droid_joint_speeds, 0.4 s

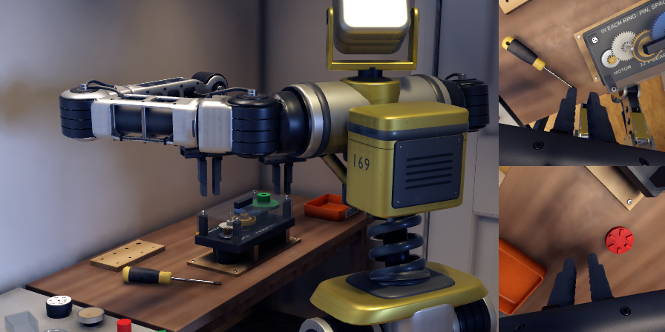R joints 81 17 -88 54 -97 85 45, 576 -130 90, 0 0 -100, 12 99 0, 17. L joints 91 51 -87 125 -87 93 -113, 348 168 184, 0 0 -100, -13 -99 0, 15. Torso joints 378. Base. Camera -1038 776 600, 87 -44 -24, -45 -89 0

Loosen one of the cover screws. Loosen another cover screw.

[0.10, -0.07, 0.08, 0.35, 0.00, 0.19, 1.99, 0.85, -0.08, -0.35, -0.04, -0.02, -0.10, -0.04, -1.31, 0.86, -0.001, 0.000, 0.000, 0.000]
